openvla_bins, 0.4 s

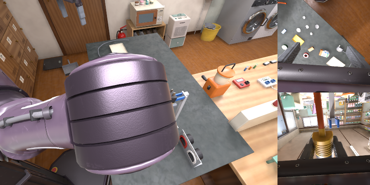R 122 32 548, 95 -16 28, -30 -74 60, 39. L -282 -323 612, -3 63 78, -82 -46 34, 110. Base. Camera 771, 3 -63 -78

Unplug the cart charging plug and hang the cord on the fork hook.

130 124 130 130 135 124 69 128 128 128 128 128 128 255 128 128 128
